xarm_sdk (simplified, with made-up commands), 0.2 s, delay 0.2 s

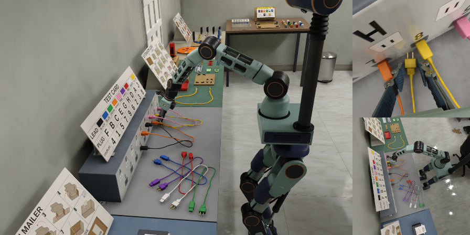R 669 -247 28, 40 -10 -91, -25 -97 -1, 33. Base. Camera 260 1380 968, 16 -86 -48, -99 -15 -7
arm.set_servo_cartesian([669.0, -247.1, 27.7, -179.7, -24.6, -14.3])
arm.set_gripper_position(202)
base.move(0.0, 0.0, 0.0)

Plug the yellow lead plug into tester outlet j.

arm.set_servo_cartesian([669.5, -247.3, 26.3, -179.7, -24.7, -14.3])
arm.set_gripper_position(0)
base.move(-0.1, 0.0, 0.0)
